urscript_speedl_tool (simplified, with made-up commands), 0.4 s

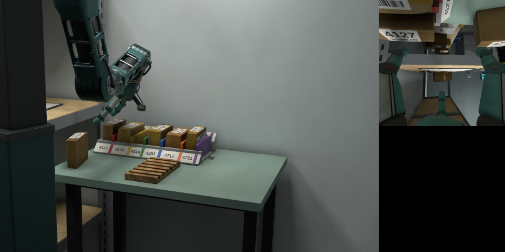R -292 301 1619, -76 63 17, -51 -39 -77, 147, tips 0 -82 152, 71 41 153, -70 41 153. Base. Camera 455, 1 22 98, 100 -2 0

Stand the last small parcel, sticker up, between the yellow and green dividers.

speedl(in_tool([0.093, 0.203, 0.030, -0.19, -0.04, -0.13]), a=5)
rq_move(0)
set_thumb([0.000, 0.000, 0.000])
set_index([0.000, 0.000, 0.000])
set_middle([0.000, 0.000, 0.000])
set_base([0.000, 0.000, 0.000])
